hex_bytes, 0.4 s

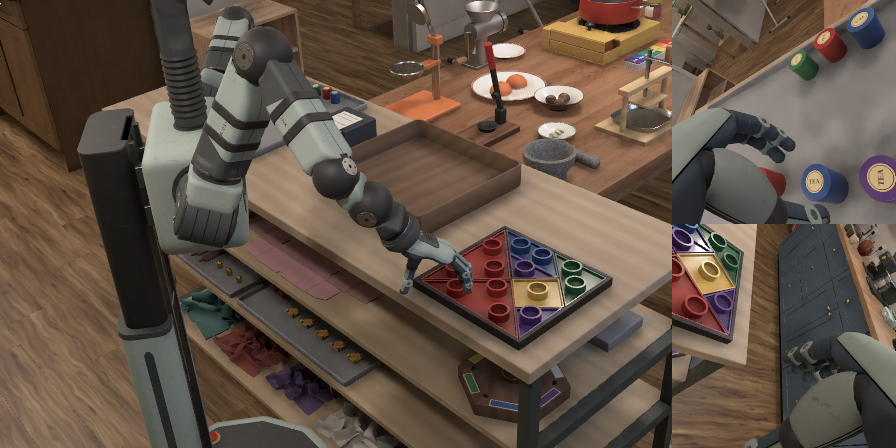R 90 834 1121, 0 100 0, 99 0 11, 81, tips 13 -10 103, 18 89 104, 3 90 105, -11 90 102. L -250 978 2271, 0 100 -1, -22 -1 -98, 50, tips 13 -8 105, 20 -70 106, 5 -70 105, -8 -34 56. Base. Camera 1039, -5 53 85, 100 9 0

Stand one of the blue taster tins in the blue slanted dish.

80080080080080080000080080080080080080080080080080080080080E8098728008008007CA8027DB8007FE8417FC7FD8527FE800800800800800800
